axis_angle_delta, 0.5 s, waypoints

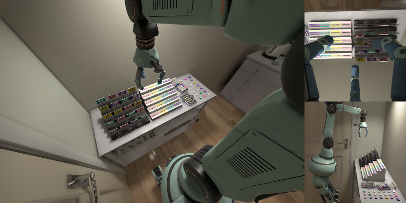R 357 23 1223, 0 0 -100, 52 85 0, 77, tips 0 -53 147, 37 22 147, -37 21 147. Base. Head -29 52. Camera 38 174 1525, 54 -30 -79, -48 -88 0

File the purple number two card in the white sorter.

position: 0.6 2.1 -5.8; rotation: 0.01 -0.03 -1.00 14.7; gripper: 3.4; thumb: 0.0 2.2 0.0; index: -2.1 -1.1 0.0; middle: 2.1 -1.1 0.0
base: 0.0 0.0 0.0
head: 0.1 0.0
